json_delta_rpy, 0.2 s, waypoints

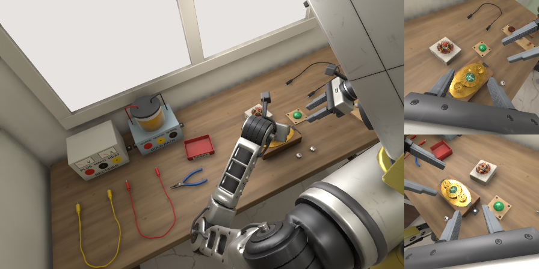R 369 -187 110, 45 49 -75, 74 -67 0, 44. L 390 -58 111, 36 -60 -71, -85 -52 1, 70. Base. Camera 4 308 737, 61 -20 -77, -49 -86 -16

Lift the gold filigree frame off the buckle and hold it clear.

{"right": {"position": {"x": -0.1, "y": 0.4, "z": -0.1}, "rotation": {"roll": 0.0, "pitch": 0.0, "yaw": 0.1}}, "left": {"position": {"x": -1.3, "y": -5.8, "z": -4.2}, "rotation": {"roll": 0.6, "pitch": 0.1, "yaw": 0.0}}, "base": {"forward": -0.5, "left": 0.0, "turn_left": 0.0}}
